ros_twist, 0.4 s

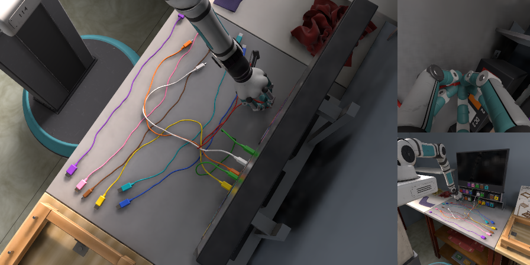R 730 190 25, 61 1 -79, 65 -58 50, 7, tips 0 -18 145, 6 -5 143, 6 7 144, -6 5 144, -18 -2 145. Base. Camera 748 -245 1274, -11 19 -98, 85 53 1

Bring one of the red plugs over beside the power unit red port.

twist: {linear: {x: -0.043, y: 0.001, z: 0.139}, angular: {x: 0.00, y: -0.03, z: -0.01}}
gripper: {position: 0.000}
thumb: {thumb_x: 0.000, thumb_y: 0.010, thumb_z: -0.006}
index: {index_x: -0.013, index_y: 0.003, index_z: -0.009}
middle: {middle_x: -0.008, middle_y: -0.010, middle_z: -0.010}
ring: {ring_x: 0.007, ring_y: -0.010, ring_z: -0.009}
little: {little_x: 0.012, little_y: 0.004, little_z: -0.008}
cmd_vel: {linear: {x: 0.000, y: 0.000}, angular: {z: 0.000}}
